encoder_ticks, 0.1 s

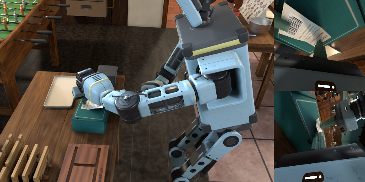R joints 39 6 -64 100 -53 -75 -16, 498 6 96, 97 -6 -22, 22 -2 98, 0. L joints 92 13 -82 68 76 -65 -11, 597 -4 92, 16 -34 -93, 90 44 -1, 0. Torso joints 456. Base. Camera 348 1144 1002, -1 -81 -59, -100 -2 4
2497,2113,1318,3184,1445,1199,1861,0,3094,2195,1118,2819,2916,1304,1924,0,456,0,0,2048

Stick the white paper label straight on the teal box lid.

2496,2113,1317,3187,1444,1197,1860,0,3092,2196,1117,2819,2915,1306,1924,0,456,0,0,2048
